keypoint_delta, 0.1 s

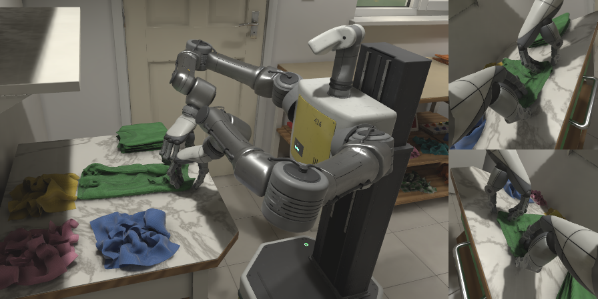R -108 639 1052, -5 100 -7, -58 -9 -81, 31, tips 15 29 134, 25 76 135, 7 76 135, -12 74 131. L -72 636 939, -9 100 3, 95 9 -30, 32, tips 15 -28 134, 25 -76 135, 7 -76 135, -11 -74 132. Base. Camera 1457, 2 49 87, 100 -5 0

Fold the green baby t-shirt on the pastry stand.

R500501500495499494505501507t501508499i500496499m500497499r500496500 L500502500492500503507502498t500497499i500502499m500502500r500502500 B500500500
